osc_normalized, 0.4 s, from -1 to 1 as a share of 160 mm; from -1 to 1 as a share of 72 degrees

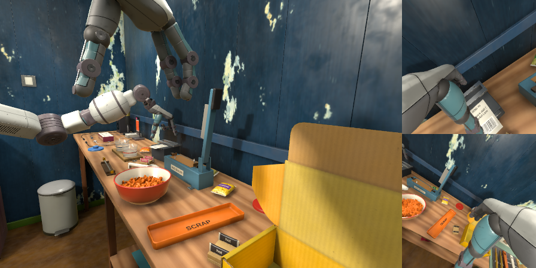R 577 -353 359, 0 0 -100, 100 0 0, 119, tips 21 -14 152, 30 130 154, 6 130 155. L 959 349 139, 0 -1 -100, -100 3 0, 84, tips 22 13 152, 22 -129 153, 8 -54 97. Base. Camera 472 -652 345, 58 79 -18, 81 -59 2

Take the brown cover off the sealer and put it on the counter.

[0.000, 0.000, 0.000, 0.000, 0.000, 0.000, -1.00, 0.000, 0.000, 0.000, 0.000, 0.000, 0.000, 0.000, 0.000, 0.000, -0.009, -0.069, -0.006, 0.000, 0.000, -0.062, -0.22, 0.000, -0.063, 0.004, 0.001, 0.051, 0.013, 0.003, 0.003, -0.007, 0.000, 0.000, 0.000]
